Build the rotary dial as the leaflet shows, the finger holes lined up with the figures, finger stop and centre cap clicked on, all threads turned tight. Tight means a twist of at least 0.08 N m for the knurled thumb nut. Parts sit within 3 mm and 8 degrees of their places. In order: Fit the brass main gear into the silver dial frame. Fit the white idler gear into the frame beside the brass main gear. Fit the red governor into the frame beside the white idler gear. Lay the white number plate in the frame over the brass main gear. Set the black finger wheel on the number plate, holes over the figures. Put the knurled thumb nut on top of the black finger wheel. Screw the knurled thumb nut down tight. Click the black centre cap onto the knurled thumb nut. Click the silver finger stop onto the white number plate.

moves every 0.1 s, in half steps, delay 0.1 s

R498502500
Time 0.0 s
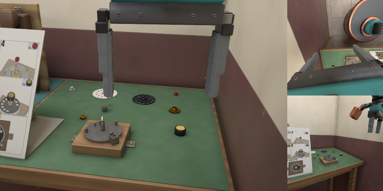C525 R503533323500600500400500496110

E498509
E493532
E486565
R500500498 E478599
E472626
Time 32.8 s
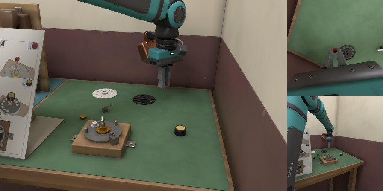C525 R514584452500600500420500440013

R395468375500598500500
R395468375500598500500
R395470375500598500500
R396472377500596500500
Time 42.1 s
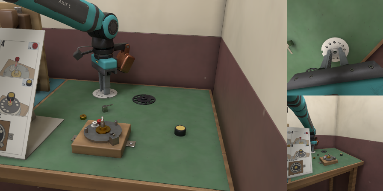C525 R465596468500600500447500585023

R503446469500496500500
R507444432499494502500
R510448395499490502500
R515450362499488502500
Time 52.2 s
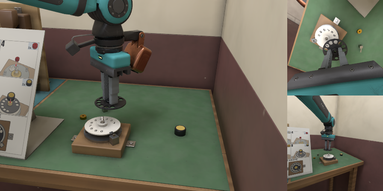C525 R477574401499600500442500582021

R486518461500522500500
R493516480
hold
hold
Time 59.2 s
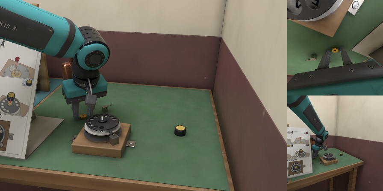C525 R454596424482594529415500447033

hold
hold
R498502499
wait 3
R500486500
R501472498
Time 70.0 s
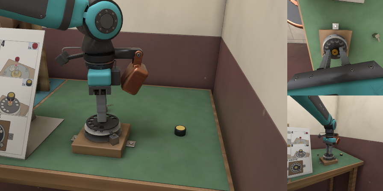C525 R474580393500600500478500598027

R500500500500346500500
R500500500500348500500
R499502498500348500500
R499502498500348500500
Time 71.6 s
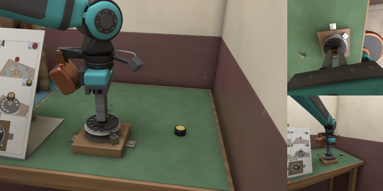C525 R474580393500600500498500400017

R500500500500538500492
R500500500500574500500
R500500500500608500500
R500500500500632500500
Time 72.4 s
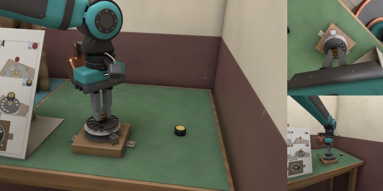C525 R474580393500600500420500440017

R500500500500654500500
R500500500502654500500
R500500500502654500500
R500500498500654500500
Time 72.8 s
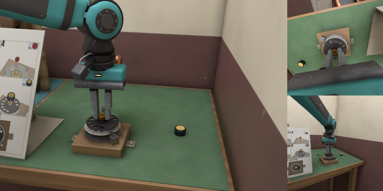C525 R474580393500600500402500520017

R499500498500652500500
R499500498500652500500
R500500500500652500500
R500500500500654500500
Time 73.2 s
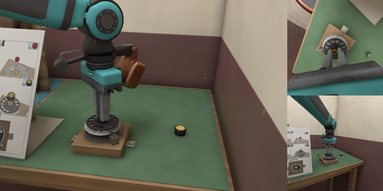C525 R474580393500600500449500586017

R500500500500654500500
R500500500500654500500
R500500500500652500500
R500500500500652500500
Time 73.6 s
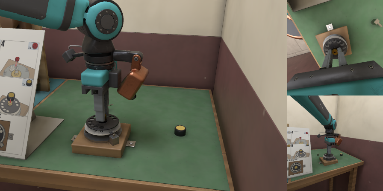C525 R474580393500600501530500595017

R500500500498652501500
R500500500499654501500
R500500500500654500500
R500500500500654500500
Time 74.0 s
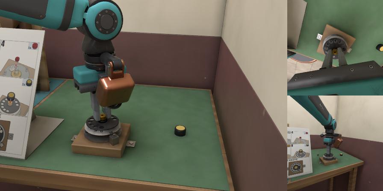C525 R474580393500600500591500542017

R500500500500652500500
R500500500500642500500
R500500500500622500500
R500500500500588500500
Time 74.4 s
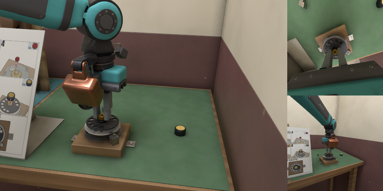C525 R474580393500600500592500461017

R500500500500552500500
hold
hold
hold
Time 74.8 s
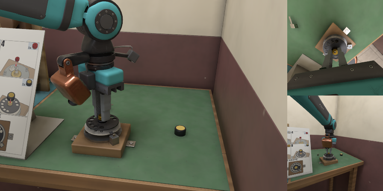C525 R474580393500600500570500429017

hold
R500500500500500500510
hold
hold
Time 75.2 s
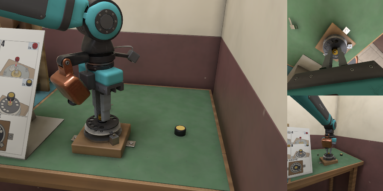C525 R474580393500600500569500428023

hold
R499502499500494500500
R499502499500474500500
R499502499500446500500
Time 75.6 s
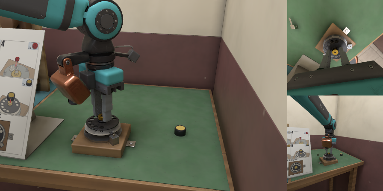C525 R474580393500600500570500429027

R499502499500408500500
R499502498500378500500
R499500498500360500500
R499500498500352500500
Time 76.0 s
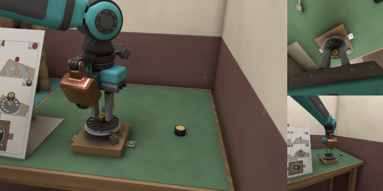C525 R474580393500600500596500471027

R500500498500348500500
R500502498500346500500
R500502500500346500500
R500502500500348500500
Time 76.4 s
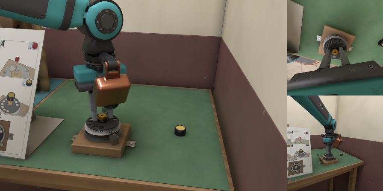C525 R474580393500600500586500551027

R500500500501348498500
R499500499501348499500
R499500498502346499500
R499502498500346500500
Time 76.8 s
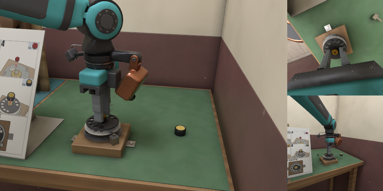C525 R474580393500600500520500598027

R500502498500346500500
R500502498500348500500
R501500498500348500500
R498500499500348500500
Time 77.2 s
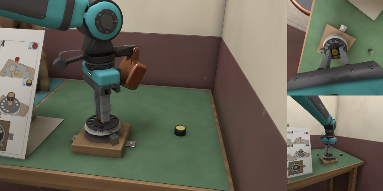C525 R474580393500600500440500580027

R499500499500346500500
R499502498501346502500
R499502498501346502500
R500502500500348500500
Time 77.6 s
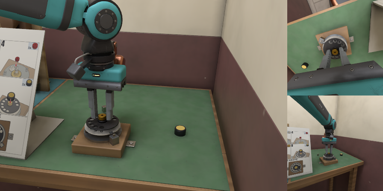C525 R474580393500600500400500509027

R500500500500348500500
R500500500500348500500
R501500498500348500500
R500502497500350500500
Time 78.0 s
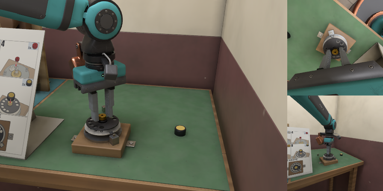C525 R474580393500600500427500432027

R499502498500368500500
R499502498500392500483
R500500500500430500500
hold
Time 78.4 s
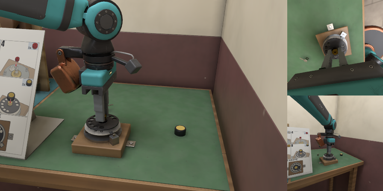C525 R474580393500600500488500401018

hold
R500500500500500500500
R500500500500526500500
R500500500500554500500
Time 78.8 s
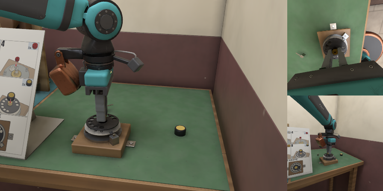C525 R474580393500600500498500400018

R500500500500592500500
R500500500500622500500
R500500500500642500500
R500500500500650500500
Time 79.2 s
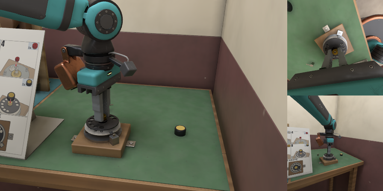C525 R474580393500600500451500413018

R500500500500652500500
R500500500500652500500
R500500500500652500500
R500500500500654500500
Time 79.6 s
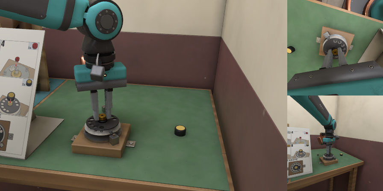C525 R474580393500600500402500478018

R500500500502654500500
R500500498502654500500
R499500498502652499500
R499500498500652500500
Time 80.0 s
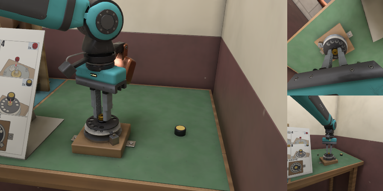C525 R474580393500600500419500558018

R499500499500652500500
R498500499500654500500
R500500500500654500500
R500500500500654500500
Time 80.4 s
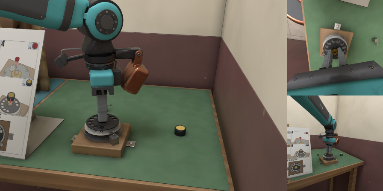C525 R474581393500600500489500599018

R500500500500652500500
R500500500500652500500
R500500500500652500500
R500500500500654500500
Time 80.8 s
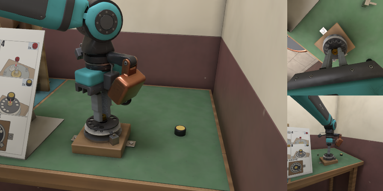C525 R474581393500600500566499575018

R500500500500654500500
R500500500500654500500
R500500500500652500500
R500500500500650502500
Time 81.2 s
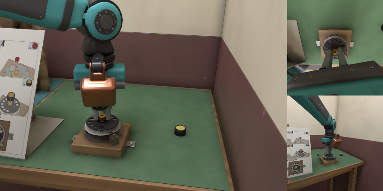C525 R474581393501600500600499500018

R500500500500632502500
R500500500500608500500
R500500500500570500500
hold
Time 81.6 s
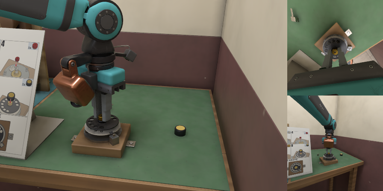C525 R474581393500600500577500436018

hold
hold
hold
hold
R500500500501500499510
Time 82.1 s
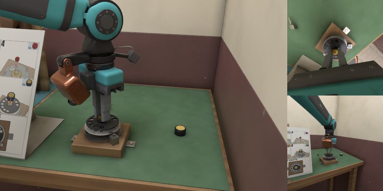C525 R474581393500600500569500428018

R500500500501500499509
hold
hold
R499502499500486500500
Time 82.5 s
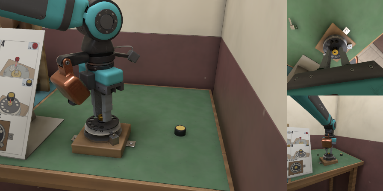C525 R474580393501600500569500428027

R499502499500460500500
R499502499500426500500
R499500499500392500500
R499500498500368500500
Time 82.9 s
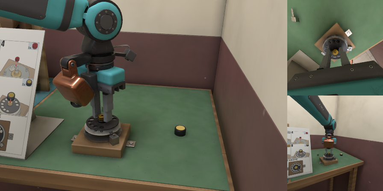C525 R474581393500600500584500446027

R499500498500354500500
R499502498500350500500
R500502500500348500500
R500502500500348500500
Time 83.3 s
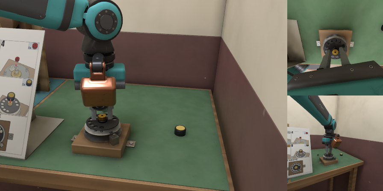C525 R474581393500600500598500521027

R500500500500346500500
R499500497500346500500
R500500497500346500500
R499502498500348500500
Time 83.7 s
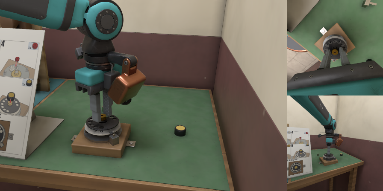C525 R474580393500600500549500587027

R500502500502348499500
R500502500502348500500
R500500498502346500500
R498500498500346500500
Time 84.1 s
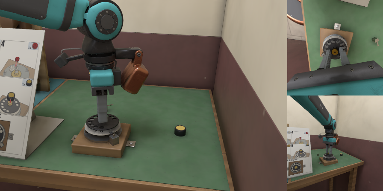C525 R474581393500600500468500595027

R499500497500346500500
R498502499500348500500
R500502500500348500500
R500502500500348500500
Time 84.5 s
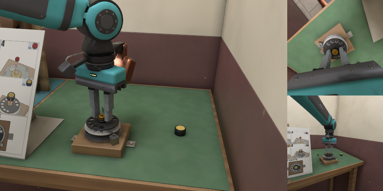C525 R474581393500600500408500539027

R499500498500346500500
R500500498500346500500
R500500498500346500500
R500502500500348500500
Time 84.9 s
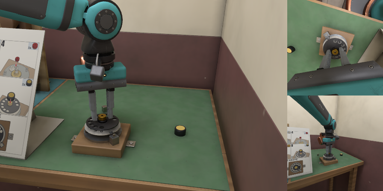C525 R474580393501600500409500458027

R500502500500348500500
R499502499500358500500
R499500498500378500500
R499500498501412502483
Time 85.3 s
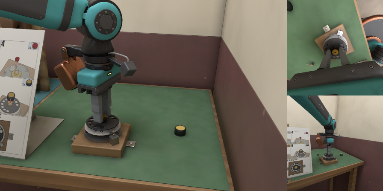C525 R474581393501600500468501405027

R500500498500448502500
hold
hold
R500502500498512500500
